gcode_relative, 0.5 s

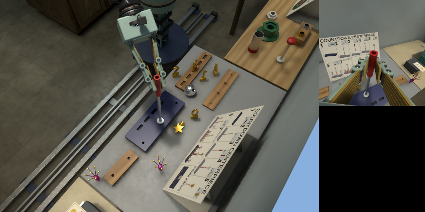R 648 -807 343, 74 -42 -53, -50 -87 0, 20. Base. Camera 980 -1179 1077, -32 36 -87, 79 61 -4

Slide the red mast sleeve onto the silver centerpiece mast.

G91 G1 X0.1 Y0.2 Z-66.0 A-0.4 B0.0 C0.0 S0.0
